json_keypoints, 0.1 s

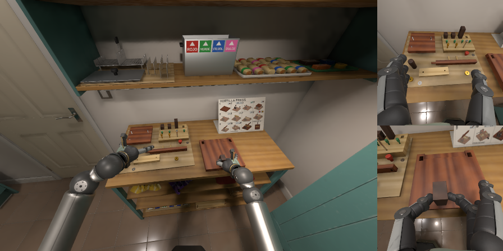R 583 -219 121, 77 8 -63, 11 -99 1, 24, tips 0 -21 144, 23 82 144, 0 21 146, -23 82 144. L 557 270 275, 82 1 -58, 1 -100 0, 126, tips 0 76 145, 23 -74 147, 0 -74 147, -23 -74 147. Base. Head 0 41. Camera 136 2 797, 75 0 -66, 0 -100 0
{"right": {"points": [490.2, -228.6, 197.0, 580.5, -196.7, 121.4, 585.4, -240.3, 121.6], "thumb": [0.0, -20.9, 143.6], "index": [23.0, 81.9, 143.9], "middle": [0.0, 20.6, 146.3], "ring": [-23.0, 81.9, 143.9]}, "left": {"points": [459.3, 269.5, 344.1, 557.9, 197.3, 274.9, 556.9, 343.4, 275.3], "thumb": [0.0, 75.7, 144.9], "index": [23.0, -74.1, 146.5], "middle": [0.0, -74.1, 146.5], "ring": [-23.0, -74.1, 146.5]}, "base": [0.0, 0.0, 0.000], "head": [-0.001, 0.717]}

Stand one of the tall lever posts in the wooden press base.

{"right": {"points": [490.1, -229.9, 197.6, 579.4, -197.8, 120.9, 584.3, -241.3, 121.0], "thumb": [0.0, -21.5, 143.4], "index": [23.0, 81.6, 144.1], "middle": [0.0, 19.6, 146.7], "ring": [-23.0, 81.6, 144.1]}, "left": {"points": [459.7, 268.8, 344.0, 558.4, 196.6, 274.7, 557.4, 342.7, 275.2]}}
